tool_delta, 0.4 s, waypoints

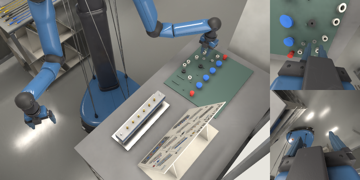R -500 1092 516, 0 100 0, -96 0 -27, 94. L 384 1141 993, -1 100 0, -74 0 67, 28. Base. Camera 1207, -3 84 54, 100 4 0

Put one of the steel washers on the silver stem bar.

R500500500 L499497546500500500500 B500500500
